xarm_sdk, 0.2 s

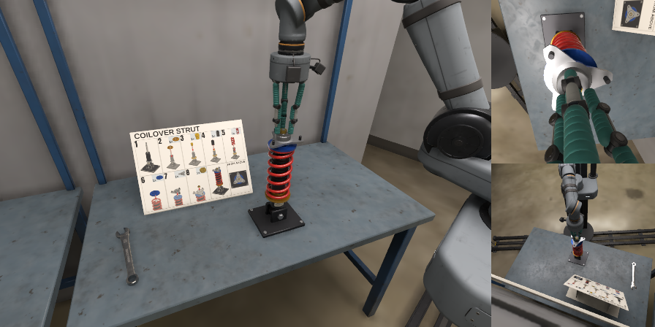R 591 -4 354, 1 0 -100, 95 32 1, 28. Base. Camera 156 535 646, 64 -57 -52, -67 -74 0
arm.set_servo_cartesian([591.4, -3.6, 354.0, 179.6, 0.2, 108.4])
arm.set_gripper_position(187)
base.move(0.0, 0.0, 0.0)

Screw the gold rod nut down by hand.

arm.set_servo_cartesian([591.3, -2.9, 353.9, 179.7, 0.2, 108.5])
base.move(0.0, -0.1, 0.0)
